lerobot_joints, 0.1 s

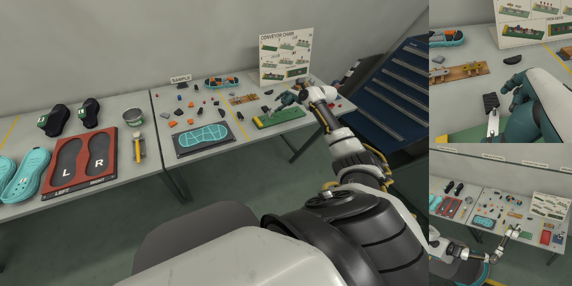R joints 16 58 80 66 -51 34, 532 -560 95, 31 46 -84, 82 -57 -1, 51, tips 15 1 124, 15 92 125, 6 43 74, -10 40 66, -21 39 59. Torso joints 332. Base. Camera 82 -32 601, 53 -21 -82, -35 -94 1
{"j1.pos": 16.0, "j2.pos": 58.4, "j3.pos": 79.6, "j4.pos": 66.5, "j5.pos": -50.8, "j6.pos": 34.5, "grip.pos": 53, "thumb_x.pos": 15.3, "thumb_y.pos": 1.3, "thumb_z.pos": 124.4, "index_x.pos": 15.4, "index_y.pos": 91.7, "index_z.pos": 125.2, "middle_x.pos": 6.1, "middle_y.pos": 43.5, "middle_z.pos": 74.1, "ring_x.pos": -10.3, "ring_y.pos": 40.3, "ring_z.pos": 66.3, "little_x.pos": -21.5, "little_y.pos": 38.8, "little_z.pos": 59.5, "t1.pos": 331.7, "forward.pos": 0.0, "left.pos": 0.0, "turn_left.pos": 0.0}

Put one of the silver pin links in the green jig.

{"j1.pos": 27.6, "j2.pos": 54.9, "j3.pos": 66.3, "j4.pos": 77.4, "j5.pos": -59.9, "j6.pos": 9.8, "grip.pos": 53, "thumb_x.pos": 15.1, "thumb_y.pos": 2.3, "thumb_z.pos": 124.3, "index_x.pos": 15.6, "index_y.pos": 91.4, "index_z.pos": 125.5, "middle_x.pos": 6.0, "middle_y.pos": 44.0, "middle_z.pos": 73.9, "ring_x.pos": -10.4, "ring_y.pos": 40.3, "ring_z.pos": 66.4, "little_x.pos": -21.2, "little_y.pos": 38.8, "little_z.pos": 59.5, "t1.pos": 331.7, "forward.pos": 0.0, "left.pos": -0.2, "turn_left.pos": 0.0}
